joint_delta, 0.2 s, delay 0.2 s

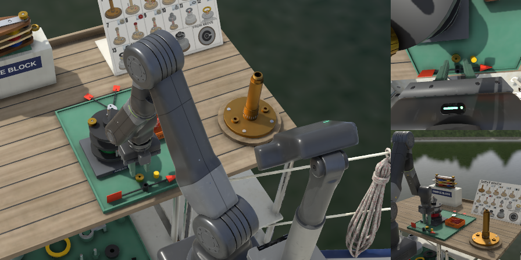R joints -17 44 108 0 28 17, 449 49 60, 0 0 -100, -1 -100 0, 33. Torso joints 522. Base. Camera -601 515 1580, 56 -34 -76, -46 -89 6

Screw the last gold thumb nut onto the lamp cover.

R500518500500482501500 B500500500
